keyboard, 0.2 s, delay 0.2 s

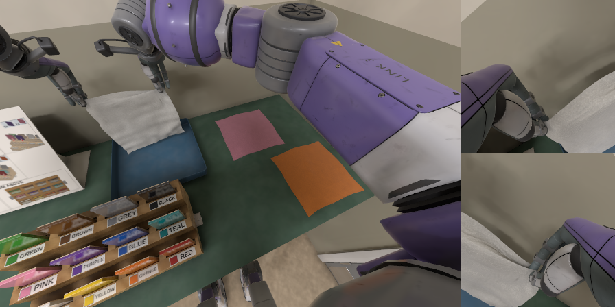R -232 289 463, 0 100 -1, -41 1 91, 0, tips 16 44 122, 21 57 124, 4 56 124, -13 53 122. L -426 273 381, 0 100 0, 41 0 -91, 0, tips 13 -38 125, 21 -49 125, 4 -48 125, -12 -47 121. Base. Head -15 55. Camera 541, 0 82 57, 100 0 0

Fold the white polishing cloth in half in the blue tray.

R> a6 f6 w10 L> a5 f2 w11
